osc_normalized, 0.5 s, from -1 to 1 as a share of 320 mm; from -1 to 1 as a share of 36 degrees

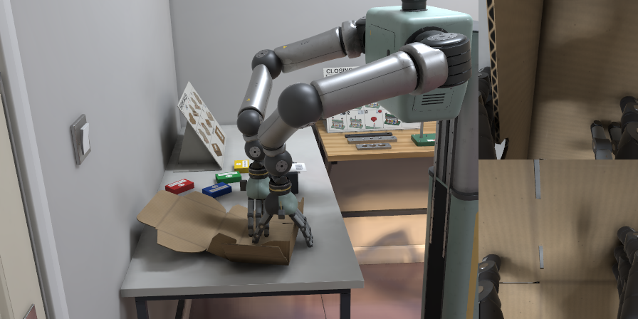R 463 -93 818, 0 1 -100, 23 97 1, 126, tips 0 -76 145, 23 72 147, 0 71 148, -23 72 148. L 417 33 817, -3 1 -100, 97 -23 -3, 126, tips 0 80 143, 23 -74 147, 0 -74 147, -23 -74 147. Base. Camera 656 1471 1598, -8 -94 -34, -99 11 -6

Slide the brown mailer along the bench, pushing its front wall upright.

[0.061, 0.089, 0.000, 0.003, -0.005, 0.319, -0.82, 0.000, 0.000, 0.000, 0.000, 0.005, 0.000, 0.000, 0.007, -0.004, 0.000, 0.005, -0.001, -0.014, 0.050, 0.001, -0.008, -0.008, 0.318, -0.91, 0.000, -0.016, 0.007, 0.000, 0.000, 0.000, 0.000, 0.000, 0.000, 0.000, 0.000, 0.000, 0.000, 0.000, 0.002]
